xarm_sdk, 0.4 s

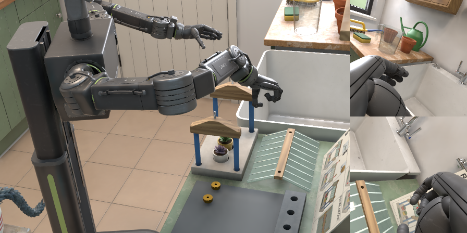R 589 -96 205, 12 -10 -99, 96 28 9, 19, tips 13 18 91, 14 62 91, 5 37 62, -8 34 55, -18 32 50. L 447 396 206, 70 -58 -43, -68 -73 -12, 81, tips 13 10 103, 18 -89 104, 3 -90 105, -11 -90 102, -24 -88 86. Base. Camera 385 -1449 1043, -5 84 -53, 100 0 -8
right.set_servo_cartesian([588.7, -95.8, 205.4, 174.6, 7.3, 105.4])
right.set_gripper_position(200)
right.move_thumb(13.3, 17.5, 90.7)
right.move_index(13.9, 61.5, 91.3)
right.move_middle(5.1, 36.7, 62.0)
right.move_ring(-8.2, 33.7, 55.2)
right.move_little(-17.5, 32.4, 50.1)
left.set_servo_cartesian([447.1, 396.2, 205.9, -164.2, -63.7, -57.1])
left.set_gripper_position(850)
left.move_thumb(12.6, 10.3, 103.3)
left.move_index(17.7, -89.0, 104.3)
left.move_middle(3.3, -89.5, 105.2)
left.move_ring(-10.5, -90.1, 102.1)
left.move_little(-23.6, -87.9, 85.7)
base.move(0.0, 0.0, 0.0)

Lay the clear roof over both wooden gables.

right.set_servo_cartesian([619.4, -106.8, 164.5, 177.1, 2.8, 86.0])
right.set_gripper_position(197)
right.move_thumb(13.3, 17.4, 90.7)
right.move_index(13.8, 61.7, 91.4)
right.move_middle(5.1, 36.7, 62.9)
right.move_ring(-8.2, 33.7, 55.0)
right.move_little(-17.3, 32.5, 50.1)
left.set_servo_cartesian([447.2, 396.1, 205.9, -164.0, -63.7, -57.3])
